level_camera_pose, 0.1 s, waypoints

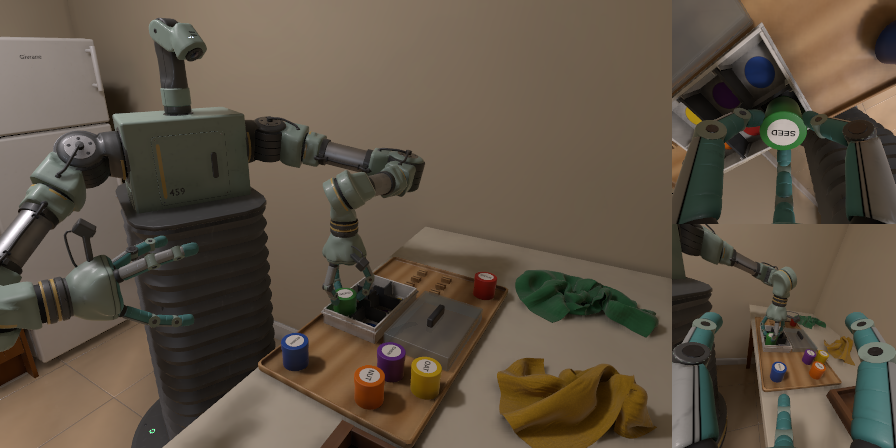R -253 318 599, 78 7 63, 59 27 -76, 142, tips 0 -82 147, 71 41 147, -71 41 147. L 15 505 837, 0 100 0, -60 0 -80, 47, tips 0 31 146, 29 -16 146, -27 -15 146. Base. Camera 1384, 0 37 93, 100 1 0
R437580400578507563559527424142t500500500i500500500m500500500 L504626459500600500440500420047t500500500i500500500m500500500 B500500500

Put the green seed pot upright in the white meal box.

R437579400578507563559527424142 L504630459500600499440500420033t500490497i486507495m514508495
